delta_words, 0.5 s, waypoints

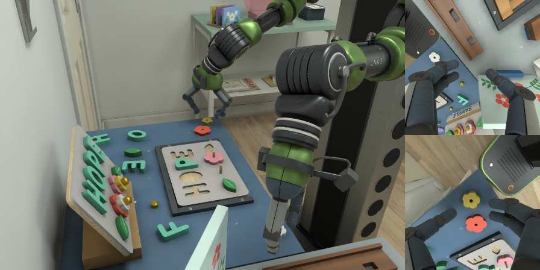R 15 478 957, 1 100 -1, 95 -1 -31, 49, tips 0 -34 131, 12 33 131, -12 33 131. L 116 387 389, 0 100 0, -43 0 -90, 45, tips 0 32 145, 12 -31 146, -12 -31 146. Base. Camera 1268, 0 50 87, 100 0 0

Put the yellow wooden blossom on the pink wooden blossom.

R down 4 away 6 tipaway 0 close 1t500500499i500501500m500500500 L down 1 near 1 open 1t500500500i500500500m500500500 B500500500
